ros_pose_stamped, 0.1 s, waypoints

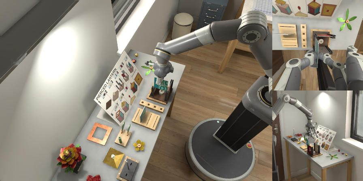R 320 -528 1107, -10 -4 -99, -92 -38 11, 0, tips 0 -11 175, 30 103 173, 0 7 177, -30 106 172. Base. Camera 937 -63 2154, -36 -41 -84, -72 69 -3
pose: {position: {x: 0.3200, y: -0.5283, z: 1.1066}, orientation: {x: 0.831, y: -0.554, z: -0.030, w: 0.045}}
gripper: {position: 0.0000}
thumb: {thumb_x: 0.0000, thumb_y: -0.0110, thumb_z: 0.1746}
index: {index_x: 0.0303, index_y: 0.1031, index_z: 0.1734}
middle: {middle_x: 0.0000, middle_y: 0.0074, middle_z: 0.1773}
ring: {ring_x: -0.0303, ring_y: 0.1060, ring_z: 0.1716}
base: {forward: 0.0000, left: 0.0000, turn_left: 0.000}

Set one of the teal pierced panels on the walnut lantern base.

pose: {position: {x: 0.3205, y: -0.5276, z: 1.1057}, orientation: {x: 0.830, y: -0.554, z: -0.035, w: 0.053}}
thumb: {thumb_x: 0.0000, thumb_y: 0.0165, thumb_z: 0.1588}
index: {index_x: 0.0303, index_y: 0.1090, index_z: 0.1694}
middle: {middle_x: 0.0000, middle_y: -0.0353, middle_z: 0.1477}
ring: {ring_x: -0.0303, ring_y: 0.1079, ring_z: 0.1707}
base: {forward: 0.0003, left: 0.0000, turn_left: 0.000}
